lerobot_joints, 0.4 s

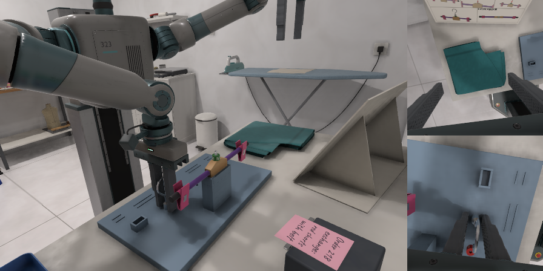R joints 99 38 -119 119 -95 66 -14, 511 -188 35, 0 0 -100, -100 -7 0, 27. L joints 125 54 -101 96 -67 106 -137, 560 369 396, 0 0 -100, 0 -100 0, 128. Torso joints 632. Camera 918 -494 396, -62 70 -36, 76 65 -5
{"right_j1.pos": 98.9, "right_j2.pos": 38.4, "right_j3.pos": -119.5, "right_j4.pos": 118.8, "right_j5.pos": -95.5, "right_j6.pos": 65.6, "right_j7.pos": -14.2, "right_grip.pos": 21, "left_j1.pos": 125.5, "left_j2.pos": 53.7, "left_j3.pos": -100.9, "left_j4.pos": 95.9, "left_j5.pos": -67.3, "left_j6.pos": 105.6, "left_j7.pos": -136.8, "left_grip.pos": 100, "t1.pos": 632.1}

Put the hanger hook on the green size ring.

{"right_j1.pos": 98.8, "right_j2.pos": 38.4, "right_j3.pos": -119.5, "right_j4.pos": 118.7, "right_j5.pos": -95.5, "right_j6.pos": 65.6, "right_j7.pos": -14.2, "right_grip.pos": 0, "left_j1.pos": 125.5, "left_j2.pos": 53.7, "left_j3.pos": -100.9, "left_j4.pos": 95.9, "left_j5.pos": -67.3, "left_j6.pos": 105.6, "left_j7.pos": -136.8, "left_grip.pos": 100, "t1.pos": 632.1}
